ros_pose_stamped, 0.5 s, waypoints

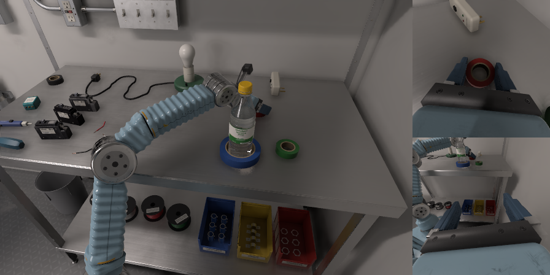R 243 -292 971, 65 73 -21, 76 -63 17, 94. L 687 339 924, 81 5 -58, 6 -100 0, 59. Camera 156 -131 1382, 42 63 -65, 82 -57 -3
right_pose: {position: {x: 0.2425, y: -0.2919, z: 0.9710}, orientation: {x: -0.679, y: -0.378, z: -0.594, w: 0.206}}
right_gripper: {position: 0.0940}
left_pose: {position: {x: 0.6875, y: 0.3394, z: 0.9242}, orientation: {x: -0.888, y: -0.029, z: -0.458, w: 0.014}}
left_gripper: {position: 0.0591}

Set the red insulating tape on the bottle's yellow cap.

right_pose: {position: {x: 0.2420, y: -0.2919, z: 0.9711}, orientation: {x: -0.679, y: -0.378, z: -0.595, w: 0.206}}
left_pose: {position: {x: 0.5924, y: 0.3261, z: 1.0829}, orientation: {x: -0.881, y: 0.005, z: -0.472, w: 0.016}}
left_gripper: {position: 0.0496}
